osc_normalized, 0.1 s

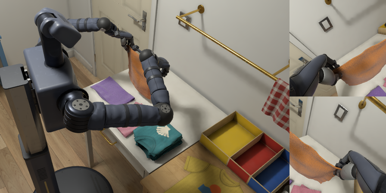R 572 69 1075, 8 11 -99, 95 29 11, 0, tips 14 40 125, 20 53 126, 4 51 126, -13 47 122, -27 49 109. L 513 317 1075, 14 -15 -98, -99 -13 -12, 0, tips 17 -42 123, 22 -57 125, 3 -52 124, -13 -50 122, -27 -52 109. Base. Camera -91 -1002 2095, 35 63 -69, 90 -44 6

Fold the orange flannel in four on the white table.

[-0.027, 0.037, 0.000, 0.000, 0.000, 0.000, 1.00, 0.000, 0.000, 0.000, 0.000, 0.000, 0.000, 0.000, 0.000, 0.000, 0.000, 0.000, 0.000, 0.000, 0.000, 0.000, -0.022, 0.046, -0.004, 0.000, 0.000, 0.000, 1.00, 0.000, 0.000, 0.000, 0.000, 0.000, 0.000, 0.000, 0.000, 0.000, 0.000, 0.000, 0.000, 0.000, 0.000, 0.000, 0.000, 0.000, 0.000]
